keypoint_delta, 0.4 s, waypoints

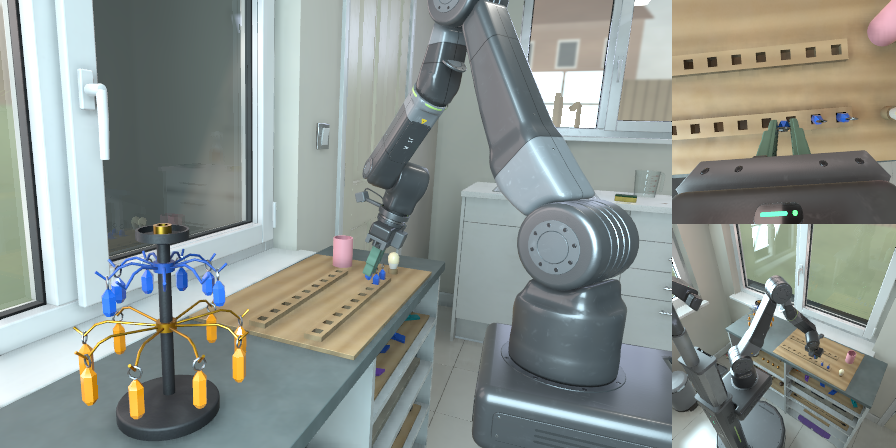R 90 308 1035, -31 94 14, 42 0 91, 17. Base. Camera 381, 1 19 98, 100 -3 0

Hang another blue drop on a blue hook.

R445440357507500518494500488 B500500500
